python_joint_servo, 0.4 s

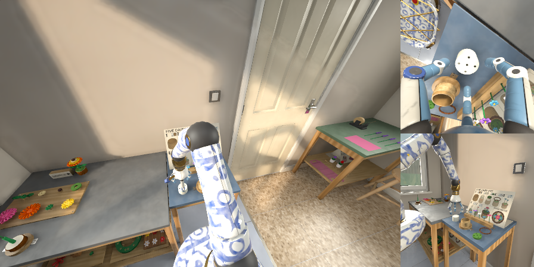R joints 3 38 8 108 -8 35 19, 509 30 79, 1 0 -100, 99 -15 1, 75, tips 0 -45 146, 39 23 147, -40 23 147. Torso joints 511. Base. Camera 20 117 811, 74 -32 -59, -39 -92 0
arm.servo_j([0.046, 0.659, 0.141, 1.882, -0.145, 0.603, 0.333])
arm.gripper.move(0.075)
arm.move_thumb(0.000, -0.045, 0.146)
arm.move_index(0.039, 0.023, 0.147)
arm.move_middle(-0.040, 0.023, 0.147)
torso.move(0.511)
base.move(0.000, 0.000, 0.000)

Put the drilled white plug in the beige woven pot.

arm.servo_j([0.034, 0.730, 0.125, 1.878, -0.156, 0.535, 0.341])
arm.gripper.move(0.068)
arm.move_thumb(0.000, -0.041, 0.146)
arm.move_index(0.036, 0.020, 0.147)
arm.move_middle(-0.036, 0.021, 0.147)
